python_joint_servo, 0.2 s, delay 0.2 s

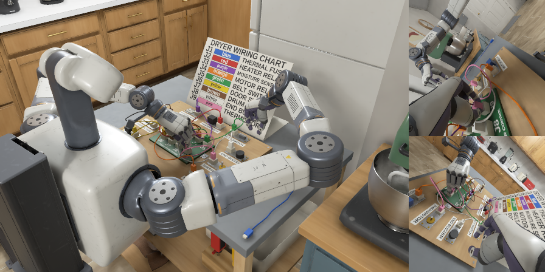R joints 102 41 -96 82 124 -66 -46, 586 -134 124, 0 0 -100, 14 99 0, 10, tips 15 29 124, 15 64 125, 6 43 74, -10 40 66, -22 39 59. L joints 93 56 -99 123 99 -30 -35, 453 58 53, 29 -25 -92, 3 97 -25, 1, tips 10 -36 123, 16 -60 126, 7 -45 64, -10 -43 57, -22 -41 52. Torso joints 603. Base. Camera -304 -610 789, 65 50 -57, 60 -80 -2
right.servo_j([1.780, 0.719, -1.676, 1.435, 2.170, -1.147, -0.800])
right.gripper.move(0.010)
right.move_thumb(0.015, 0.029, 0.124)
right.move_index(0.015, 0.064, 0.125)
right.move_middle(0.006, 0.043, 0.074)
right.move_ring(-0.010, 0.040, 0.066)
right.move_little(-0.022, 0.039, 0.059)
left.servo_j([1.617, 0.970, -1.736, 2.155, 1.720, -0.518, -0.609])
left.gripper.move(0.001)
left.move_thumb(0.010, -0.036, 0.123)
left.move_index(0.016, -0.060, 0.126)
left.move_middle(0.007, -0.045, 0.064)
left.move_ring(-0.010, -0.043, 0.057)
left.move_little(-0.022, -0.041, 0.052)
torso.move(0.603)
base.move(0.000, 0.000, 0.000)

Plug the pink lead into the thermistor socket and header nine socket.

right.servo_j([1.784, 0.717, -1.675, 1.433, 2.172, -1.150, -0.798])
right.move_little(-0.021, 0.039, 0.059)
left.servo_j([1.688, 0.905, -1.744, 2.133, 1.716, -0.655, -0.550])
left.gripper.move(0.012)
left.move_thumb(0.017, -0.027, 0.124)
left.move_index(0.015, -0.066, 0.125)
left.move_middle(0.007, -0.043, 0.071)
left.move_ring(-0.010, -0.040, 0.068)
left.move_little(-0.021, -0.039, 0.059)
torso.move(0.601)
